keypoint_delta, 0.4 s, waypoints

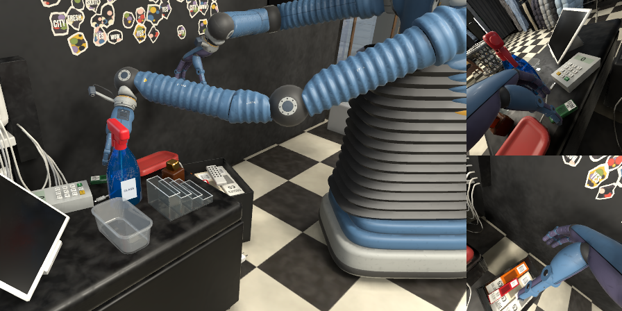R -131 426 1325, -6 98 -20, -76 8 64, 116, tips 15 -25 140, 22 108 142, 6 108 142, -10 109 138. L -346 547 1015, -29 95 -13, -27 5 96, 54, tips 15 -7 144, 23 -75 142, 6 -76 142, -11 -77 137. Camera 1045, 2 46 89, 100 -4 0

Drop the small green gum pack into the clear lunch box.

R500500500501501500501500500t500500500i500500500m500500500r500500500 L493541498498499503502499495t500499500i500501500m500500499r500501500
